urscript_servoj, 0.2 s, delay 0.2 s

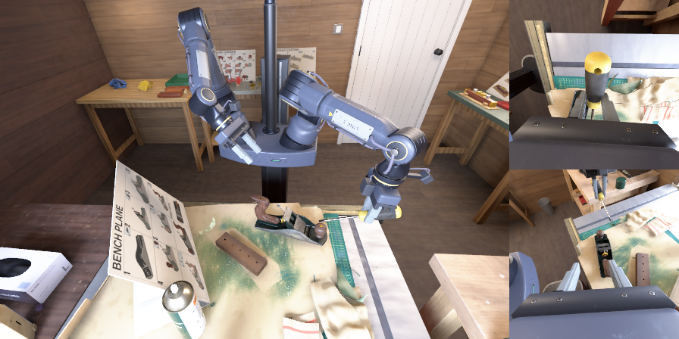R joints -38 23 -23 109 46 44 -96, 430 27 262, 11 70 -71, 98 -18 -2, 54. L joints -19 65 -89 72 -122 -85 41, 536 376 173, 0 -11 -99, 100 8 -1, 27. Torso joints 588. Base. Camera 1038 204 670, -77 -22 -59, -24 97 -5
servoj([-0.6612, 0.4091, -0.4094, 1.9080, 0.8074, 0.7698, -1.6740]) # right
rq_move(129) # right
servoj([-0.3396, 1.1382, -1.5519, 1.2509, -2.1332, -1.4922, 0.7218]) # left
rq_move(193) # left
set_torso([0.588])
set_base([0.000, 0.000, 0.0000])

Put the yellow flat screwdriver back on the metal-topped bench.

servoj([-0.6596, 0.4104, -0.4084, 1.9090, 0.8095, 0.7686, -1.6772]) # right
servoj([-0.2665, 1.1564, -1.5866, 1.2860, -1.9560, -1.4677, 1.2235]) # left
rq_move(254) # left
set_base([0.000, 0.000, -0.0002])
